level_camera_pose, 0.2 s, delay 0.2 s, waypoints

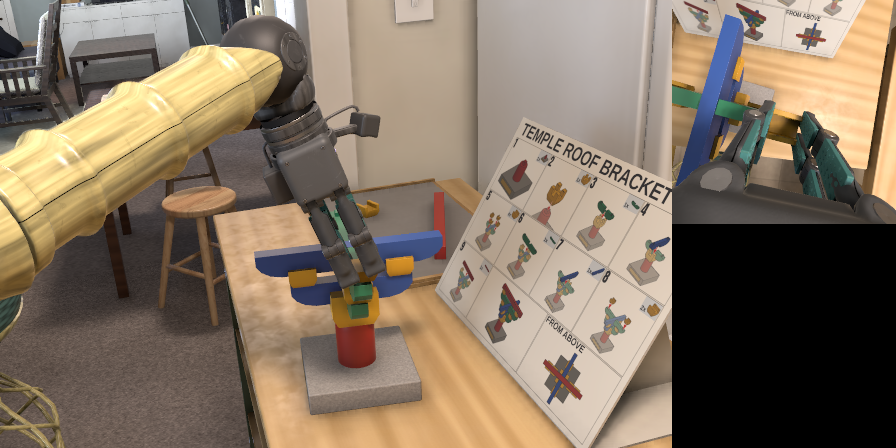R -6 340 741, 32 95 4, 12 0 -99, 33. Camera 560, -3 38 93, 100 7 0
R499585435532595504512500401033

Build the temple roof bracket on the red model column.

R499585435533594504513500401042
